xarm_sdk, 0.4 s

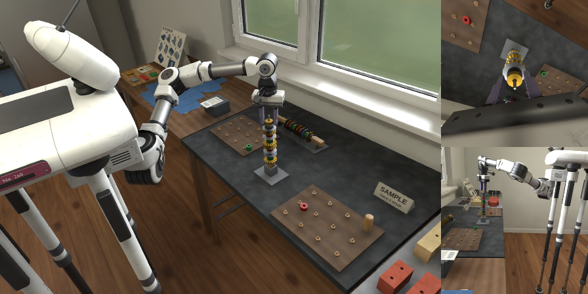R 735 6 271, 0 1 -100, -68 73 1, 38. Base. Camera 167 -838 902, 31 75 -58, 88 -47 -13
arm.set_servo_cartesian([735.3, 5.9, 270.7, 179.6, 0.4, -137.1])
arm.set_gripper_position(296)
base.move(0.0, 0.0, 0.0)

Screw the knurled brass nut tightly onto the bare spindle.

arm.set_servo_cartesian([734.9, 5.4, 271.1, 179.9, 0.3, -84.8])
base.move(0.0, -0.2, 0.0)
